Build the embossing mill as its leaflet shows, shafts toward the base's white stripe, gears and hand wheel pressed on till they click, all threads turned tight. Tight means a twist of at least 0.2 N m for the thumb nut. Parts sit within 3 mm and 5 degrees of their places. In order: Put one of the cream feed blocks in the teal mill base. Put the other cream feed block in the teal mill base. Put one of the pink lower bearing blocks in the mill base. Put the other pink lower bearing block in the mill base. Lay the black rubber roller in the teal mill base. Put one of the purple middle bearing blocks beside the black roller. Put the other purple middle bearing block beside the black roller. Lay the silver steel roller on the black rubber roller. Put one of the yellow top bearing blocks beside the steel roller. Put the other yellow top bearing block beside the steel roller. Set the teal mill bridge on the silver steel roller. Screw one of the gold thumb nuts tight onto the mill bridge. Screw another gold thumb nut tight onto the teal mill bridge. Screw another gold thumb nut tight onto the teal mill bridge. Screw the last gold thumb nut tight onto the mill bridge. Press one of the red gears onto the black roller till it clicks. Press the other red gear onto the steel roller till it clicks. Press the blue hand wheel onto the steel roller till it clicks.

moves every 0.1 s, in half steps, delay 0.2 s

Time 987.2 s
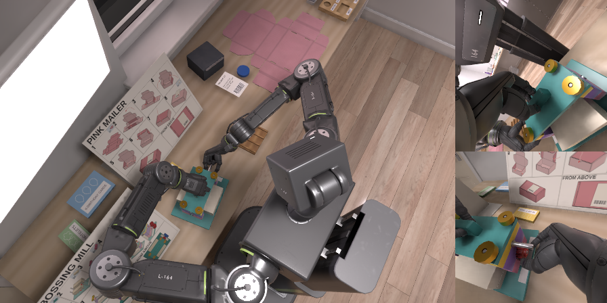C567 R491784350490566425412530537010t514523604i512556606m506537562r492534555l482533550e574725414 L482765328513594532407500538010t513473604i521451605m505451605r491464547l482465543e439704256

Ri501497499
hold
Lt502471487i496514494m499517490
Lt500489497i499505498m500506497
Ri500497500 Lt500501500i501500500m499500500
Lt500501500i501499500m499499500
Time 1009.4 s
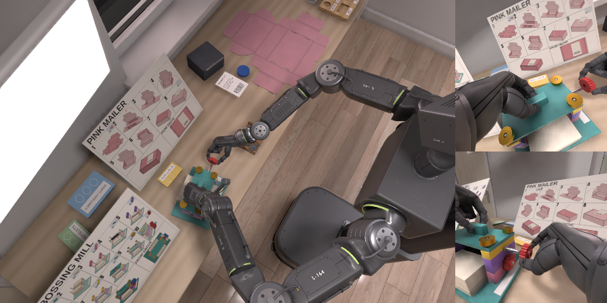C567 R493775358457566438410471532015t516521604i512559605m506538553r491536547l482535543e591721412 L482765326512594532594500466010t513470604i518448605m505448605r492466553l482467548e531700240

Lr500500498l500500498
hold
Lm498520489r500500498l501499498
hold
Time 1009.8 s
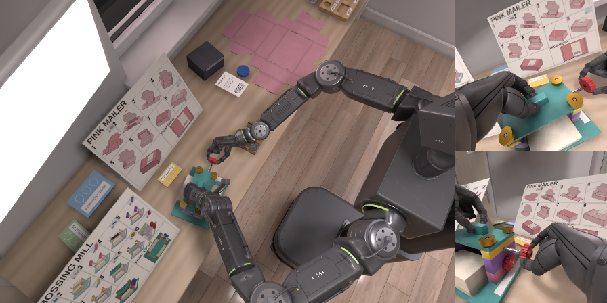C567 R493775358457566438410471532015t513521604i512559605m506538553r491536547l482535543e590721412 L482765326512594532594500466010t513471604i519448605m506448605r492466551l482467546e531700240

hold
Lr500499498l500499499
hold
hold
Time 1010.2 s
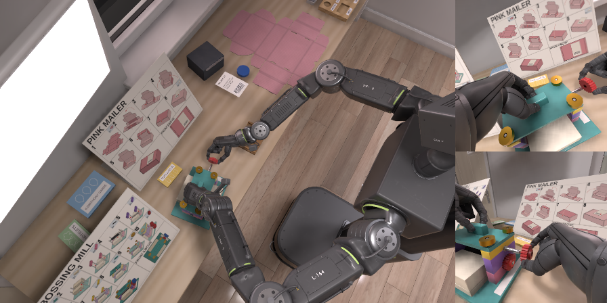C567 R493775358457566438410471532015t511521604i512559605m506538553r491536547l482535543e591721412 L482765326512594532594500466010t513471604i519448605m505448605r492466549l483466544e531700240

R503498497
R503498492498504501500
R503496490497506503500
R502496488
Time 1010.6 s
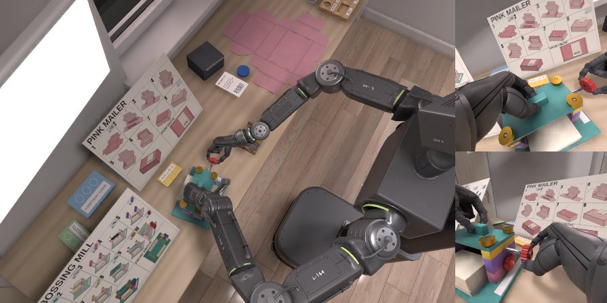C567 R493775358456566438410471532015t511521604i513559605m506538553r491536547l482535543e590721412 L482765326512594532594500465010t513471604i519448605m505448605r492465548l482465543e531700240

R500498489
R501498491
R501498493t506536483
R501498491
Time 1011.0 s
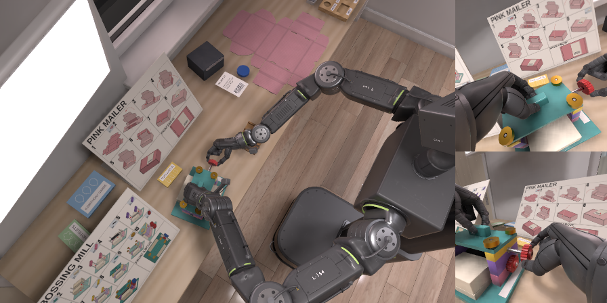C567 R493775356454564439411470535015t510521604i513559605m506538553r491536547l482535543e590721411 L482765326512594532594500466010t513471604i519448605m505448605r492465548l482465543e531700240

R498498490
R497498486
R499498487
R499498487t507536482
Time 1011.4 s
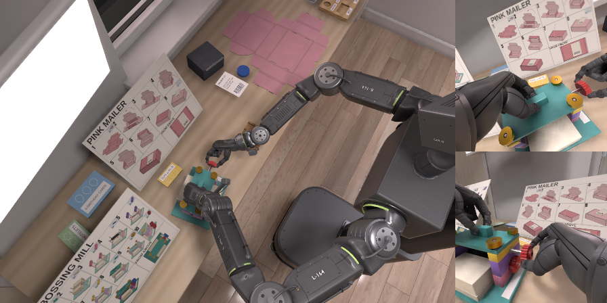C567 R492775354454564439411470535015t510521604i513559605m506538553r491536547l482535543e589721410 L482765326512594532594500466010t513471604i519448605m505448605r492465548l482465543e531700240

R499498487
R498498486
R498496486
R499496487
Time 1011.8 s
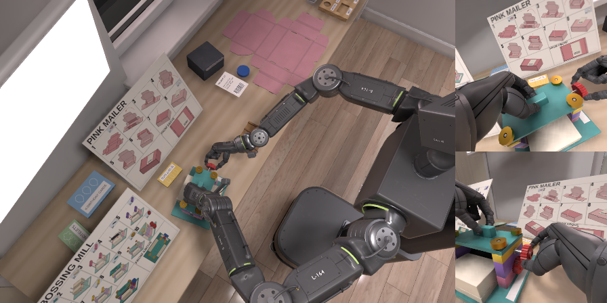C567 R491775352454564439411470535015t511521604i512560605m506538553r491536547l482535543e588722408 L482765326512594532594500466010t513471604i519448605m505448605r492465548l482465543e531700240

R497496488
R498498486
R498498486
R499498487
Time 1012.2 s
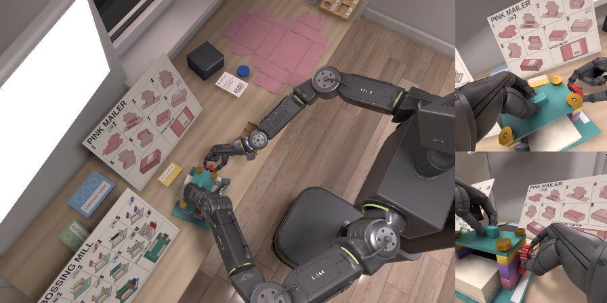C567 R491775350454564439411470535015t511521604i512560605m506538553r491536547l482535543e587721406 L482765326512594532594500466010t513471604i519448605m505448605r492465548l482465543e531700240

R498496490
hold
hold
Lt505464478r500499499l500500499
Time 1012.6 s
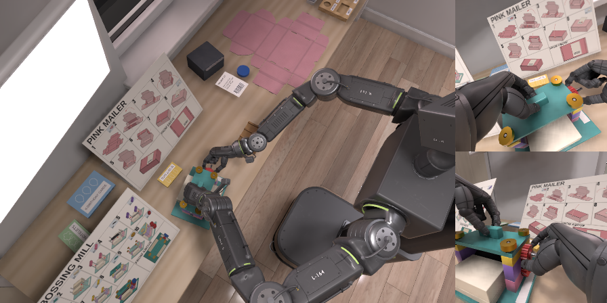C567 R490775348454564439411470535015t511521604i512559605m506538553r491536547l482535543e586722404 L482765326512594532594500466010t513471604i519448605m505448605r492465548l482465543e531700240

hold
Rt508536482
R502498495
R500498489
R498496486
R497496482
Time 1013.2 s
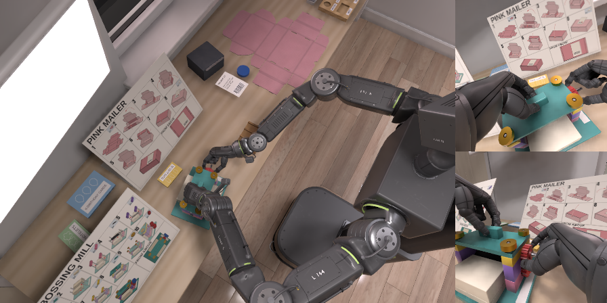C567 R490775348454564439411470535015t512521604i512559605m506538553r491536547l482535543e586721404 L482765327512594532594500466010t512471604i519448605m505448605r492464547l482465542e531700240

R497498482
R497498482
hold
hold
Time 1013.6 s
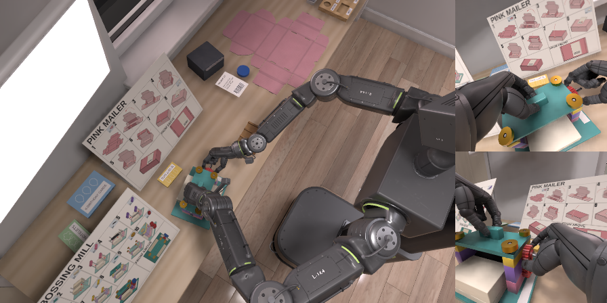C567 R489775347454564439411470535015t510521603i512559605m506538553r491536547l482535543e585721403 L482765327512594532594500466010t512470604i519448605m505448605r492464547l482465542e531700240

R501498493
R504498498
R506498504
R507498508498500501500t509537482i508462481
R507496508
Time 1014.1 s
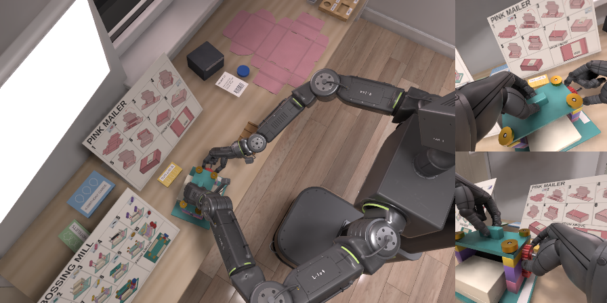C567 R489775347454564439411470535015t511521604i512559605m506538553r491536547l482535543e585721403 L482765327512594532594500466010t512470604i519448605m505448605r492464547l482465542e531700240

hold
L502498499500500500500
Ri508461479
hold
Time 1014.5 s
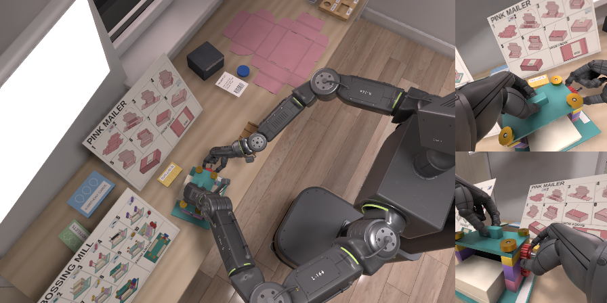C567 R490775348454564438411470535015t513521604i512560605m506538553r491536547l482535543e586722404 L482765326512594532594500465010t512471604i519448605m505448605r492464547l482465542e531700240

Lt503471486i499515494m500516492
Lt501489497i500505499m500506498
Lt500501500i499499500m499500500
Li499499500m499499500
Lt499501500i499498500m499498500
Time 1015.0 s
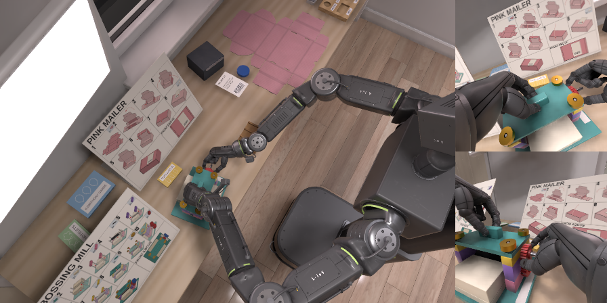C567 R490775348454564438411470535015t513521604i512560605m506538553r491536547l482535543e586722405 L481765326512594532594500465011t513472605i520448605m506448606r492464547l482465542e531700240

Lt500501500i500498500m499497500
Lt500506500i500494500m499494500r500501501l500500501
Lt500512499i500490500m500491500r500502503l500501503
L504498500t500510500i501492500m501493500r500501505l500502505
Lt500505500i501497500l500500503
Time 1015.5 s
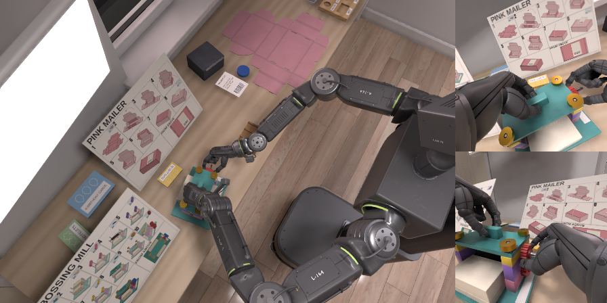C567 R490775348454564438411470535015t514521604i512560605m506538553r491536547l482535543e586722405 L481765326512594532594500465019t513475605i519444605m504444606r492465547l482465543e531700240

Lr500500502l500500502
Lr500500503l500500501
Ll500500501
Ll500500501
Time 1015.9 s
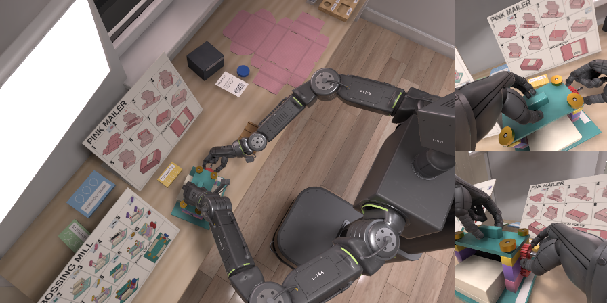C567 R490775348454564438411470535015t514521604i512560605m506538553r491536547l482535543e586722405 L482765326512594532594500465034t513484604i520438605m505437606r492466552l482466547e531700240

Lr500500502l501501503
hold
Rt505536482i508460479 Ll500500501
hold
R504498500500500500500
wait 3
R503498501
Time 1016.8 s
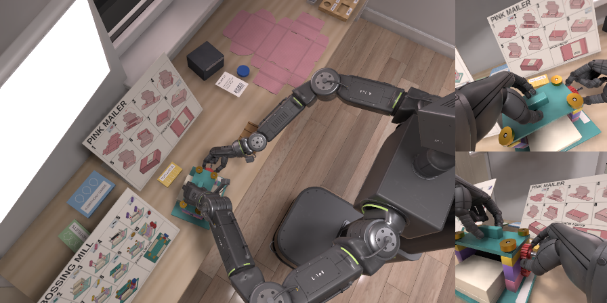C567 R490775348454564438411470535014t513521603i512560605m506538553r491536547l482535543e586722405 L482765326512594532594500465034t513484605i520438605m505437606r492466555l482467550e531700240

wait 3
Rt505535484i508462481
Rt502518495i503480494
Rt500499500i501500500
Ri500501500
Rt500499500i500502500
Rt501499500i500501500
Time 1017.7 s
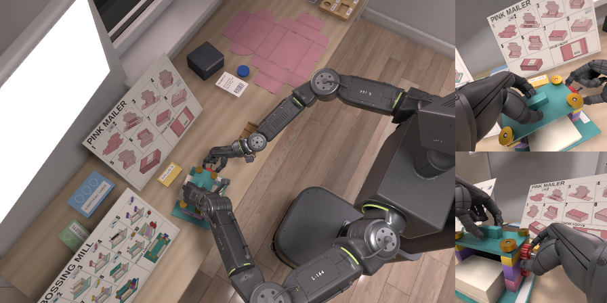C567 R490775348454564438411470535016t513520604i512560605m506538553r491536547l482535543e586722404 L482765326512594532594500465034t513484605i520438605m505437606r492466555l482467550e531700240

Rt501498500i500503500
Rt500492500i500507500m500499504r500498502l500500502
Rt500493500i500506500m500498506r500498505l501498504
Ri500502500m500499507r500499504l501497504
Rm500500505r500500505l500498504
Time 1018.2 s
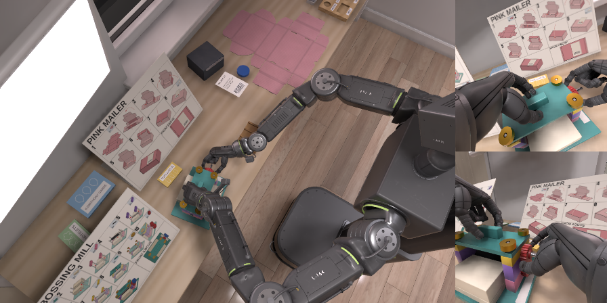C567 R490775348454564438411470535023t513516604i512566605m506537553r492535547l482535543e586722404 L482765326512594532594500465034t513484605i520438605m505437606r492466555l482467550e531700240

Rm500501504r500500504l500500502
Rt500500501l500500502
Rr500500502
hold
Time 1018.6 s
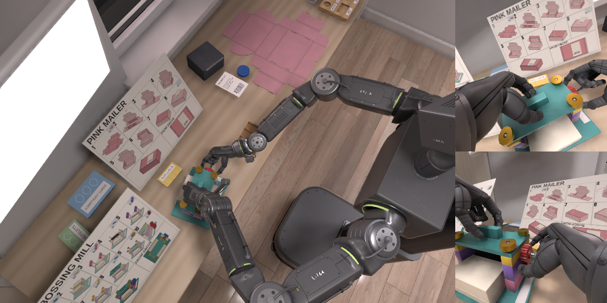C567 R490775348454564438411470535028t513511604i512568605m506536561r492534553l482533548e586722404 L482765326512594532594500465034t513484605i520438605m505437606r492466555l482467550e531700240

Rl500500501
Rt500499500i501500500
R508496514t500494500i501506500
R515494537t499488500i500512500
R521478552t500488500i500512500
R521454552i500507500
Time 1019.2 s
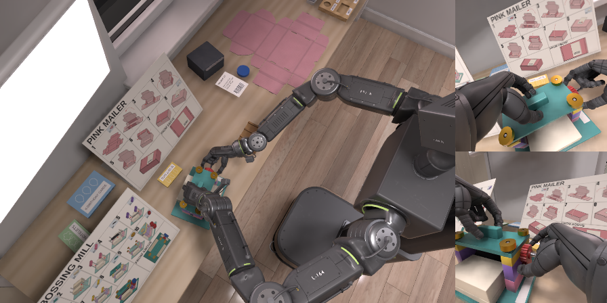C567 R490775348454564438411470535031t513510605i513569605m506537562r492534555l482533550e586722405 L482765326512594532594500465034t513484605i520438605m505437606r492466555l482467550e531700240

R521440561509494505500
R521440578519486510500
R525456604531478513500e548468565
R529474624538474515500
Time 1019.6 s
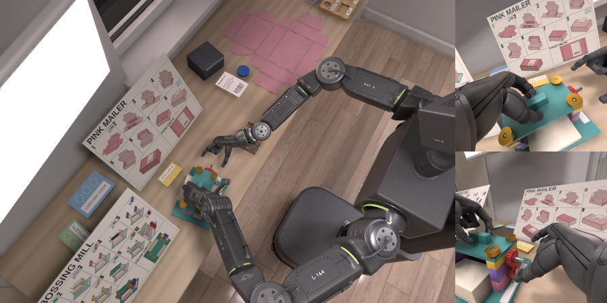C567 R493769357454564439411469534048t513498605i513581606m506537562r492534555l482533550e590716413 L482765327512594532594500465034t513484605i520438605m505437606r492466555l482467550e531700240

R533490638545474514500
R534496642549474510500
R533498640552478507500
R534496637555482501500
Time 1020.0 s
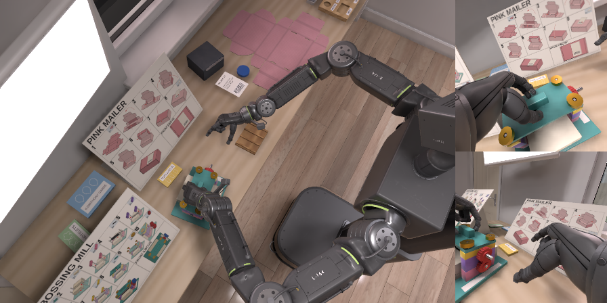C567 R498764378456573448411456513048t513498605i513581606m506537562r492534555l482533550e600713425 L482765326512594532594500465034t513484605i520438605m505437606r492466555l482467550e531700240

R534496635556486499500
R533496633555490497500e534478525
R531496634556494494500
R531496634555498493500
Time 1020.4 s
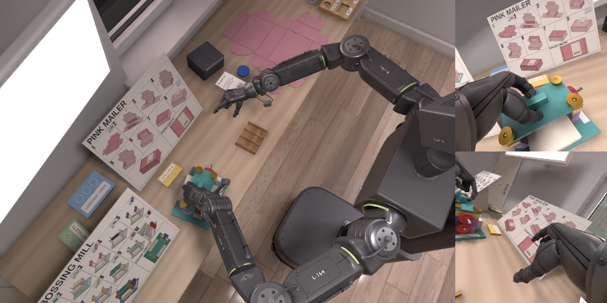C567 R503764403460586469412454487048t513498605i513581606m506537562r492534555l482533550e611716433 L482765326512594532594500465034t513484605i520438605m505437606r492466555l482467550e531700240

R531496634556500490500
R531498634556504490500
R530498632556506490500e503454503 Le499500503
R530498632556510490500e497456499
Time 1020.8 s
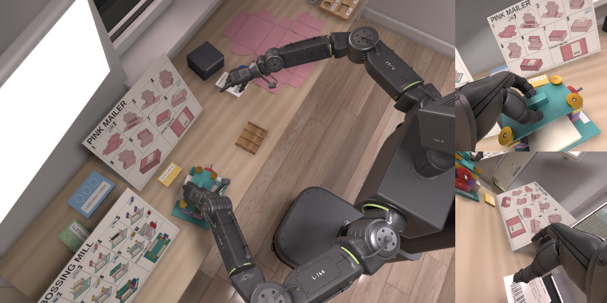C567 R509764428464593499411465471048t513498605i513581606m506537562r492534555l482533550e616710437 L482765326512594532594500465034t513484605i520438605m505437606r492466555l482467550e531700240

R532500625554512489500e490460496
R531506617552514490500e489474494
R531528591548514491500e487494495
R531554554544512491500e496530502
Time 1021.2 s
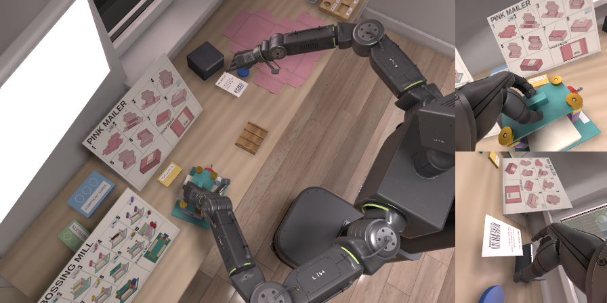C567 R514764453471590532408482466048t513498605i513581606m506537562r492534555l482533550e617702437 L482765327512594532594500465034t513484605i520438605m505437606r492466555l482467550e531701240

R528572527538512493500
R523572514531510496500
R518566508522508500500
R512546504513504501500 L502498499
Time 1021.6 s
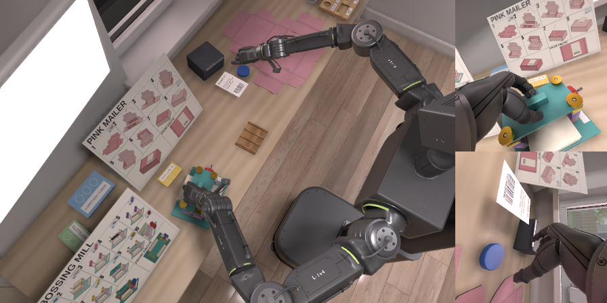C567 R520772467479579557405497470048t513498605i513581606m506537562r492534555l482533550e618705437 L482765326512594532594500465034t513484605i520438605m505437606r492466555l482467550e531700240

R506524500
hold
hold
hold
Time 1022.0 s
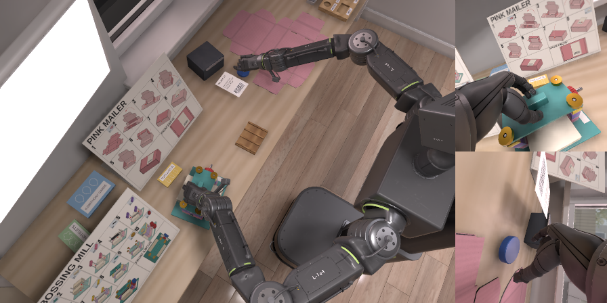C567 R522781468482573566404500474048t513498605i513581606m506537562r492534555l482533550e619714437 L482765327512594532594500465034t513484605i520438605m505437606r492466555l482467550e531700240

hold
hold
R503500497
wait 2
R502498499
hold
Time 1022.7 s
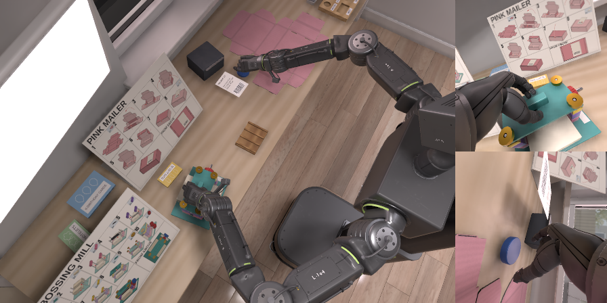C567 R522781468482573566404500474048t513498605i513581606m506537562r492534555l482533550e619715437 L482765326512594532594500465034t513484605i520438605m505437606r492466555l482467550e531700240

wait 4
R502512499
R500526500
R500534500
R500534500499500498500
R502530499
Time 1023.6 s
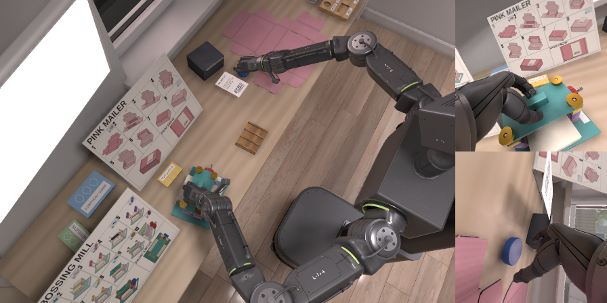C567 R522783468482573566404500473048t513498605i513581606m506537562r492534555l482533550e618716437 L482765326512594532594500465034t513484605i520438605m505437606r492466555l482467550e531700240

R502526499
R504516498
hold
hold
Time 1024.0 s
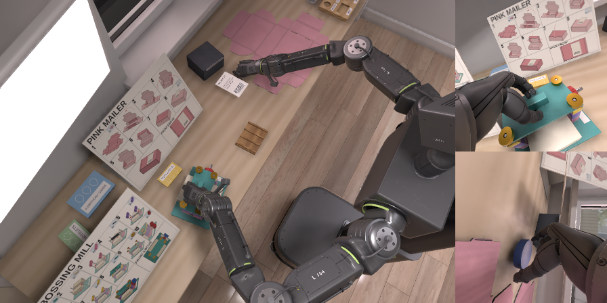C567 R522789468482573566404501474048t513498605i513581606m506537562r492534555l482533550e616720435 L482765326512594532594500465034t513484605i520438605m505437606r492466555l482467550e531700240

R502498499
hold
Rt500501500i500498500
Rt500504500i500496500
Ri500496500
Rt500503500i500496500
Rt500503500i500496500
Ri500496500
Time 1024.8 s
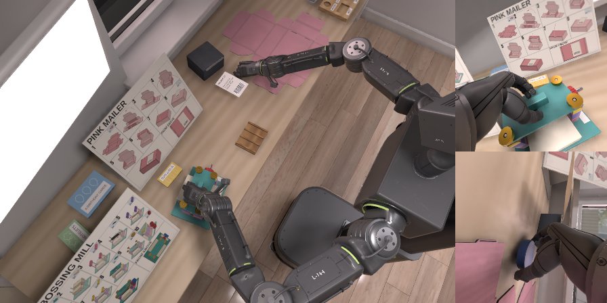C567 R522790468482573566404501473042t513502605i513575606m506537562r492534555l482533550e616721435 L482765326512594532594500465034t513484605i520438605m505437606r492466555l482467550e531700240

Rt500503500i500496500
Ri500496500
Rt500502500i500496500
Rt500502500i500496500
Rt500499500i500500499
Rt500515499i501485498m500500499r500500499l501500499
Rt502532495i503470493m500500497r500500497l501500498
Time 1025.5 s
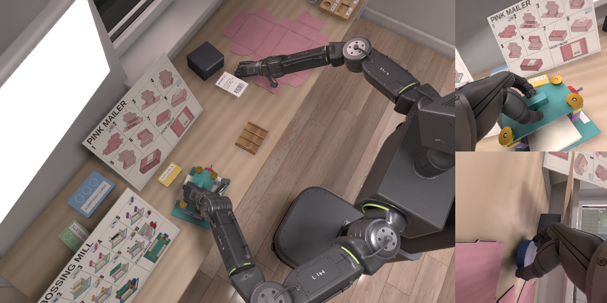C567 R522790468482573566404501473036t513505605i513570606m506537562r492534555l482533550e616721435 L482765326512594532594500465034t513484605i520438605m505437606r492466555l482467550e531700240

Rt503543488i505461486
Rm500500497l501500498
Rt504544486i506460484m500500497r500500498l501500498
Rr500500498
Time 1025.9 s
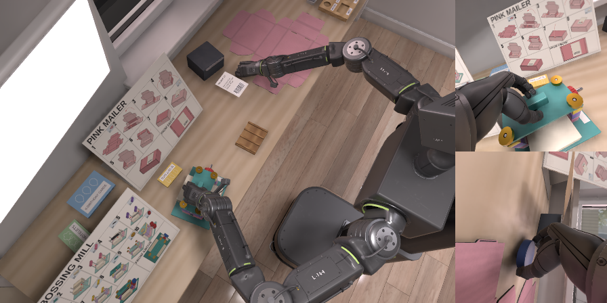C567 R522790468482573566404501473032t513507605i513567605m506537560r492534553l482533548e616721435 L482765326512594532594500465034t513484605i520438605m505437606r492466555l482467550e531700240

Rt503543486i507459484m500500497r500500498l500500498
hold
Rt502541486i507457483m500500498r500500498l500500498
R502494499m500500498r500500498
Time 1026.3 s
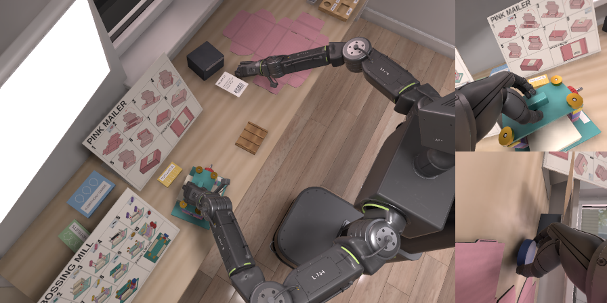C567 R522790468482573566404501473031t514509605i511568605m506537557r492534551l483533546e616721435 L482765326512594532594500465034t513484605i520438605m505437606r492466555l482467550e531700240

R502472499
R502444495496500502500
R504414472484502504500m500501499r500501499l500501499
R504392446470504506500
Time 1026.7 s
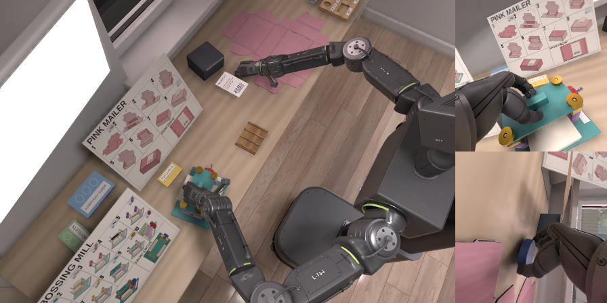C567 R522789468482573566404500474030t513509605i513568605m506537554r492533549l482533544e616720435 L482765326512594532594500465034t513484605i520438605m505437606r492466555l482467550e531700240

R504378420458506508500e527414519 Le499500503
R503374406450508510500
R503376395444510510500r499501499l500501499
R498386390441510509500
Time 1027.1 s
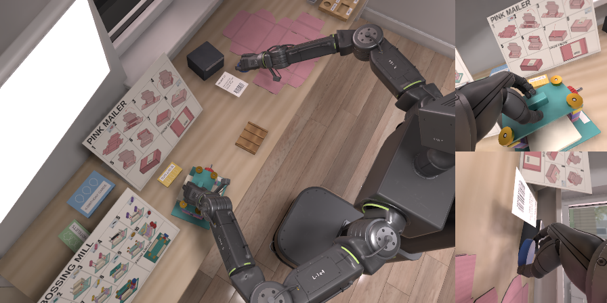C567 R522772460481581555403493476031t513510605i513568605m506538553r492534548l482534543e621708439 L482765326512594532594500465034t513484605i520438605m505437606r492466555l482467550e531700240

R491410383439508510500
R482442376439508510500e494486496
R472482367439508510500e475510491
R462514360440508512500e457532485
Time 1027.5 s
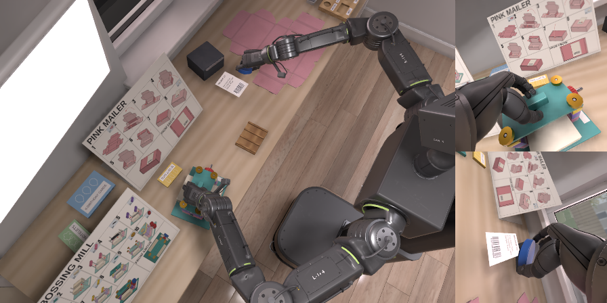C567 R521752440477594526403480486031t512510605i513568605m506538553r491535547l482535543e626698441 L482765326512594532594500465034t513484605i520438605m505437606r492466555l482467550e531700240

R455538358442508511500
R453548357442508511500
R453552357443508513500
R454556357443510513500
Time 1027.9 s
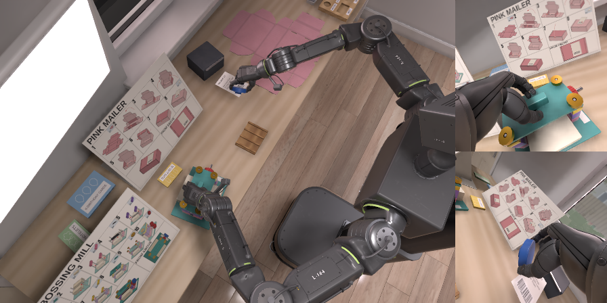C567 R514752415472596492404472500031t512510605i513568605m506538553r491535547l482535543e620702438 L482765326512594532594500465034t513484605i520438605m505437606r492466555l482467550e531700240

R454556357443510513500
R453556357443510513500
R453556359444508512500
R456556367449508512500
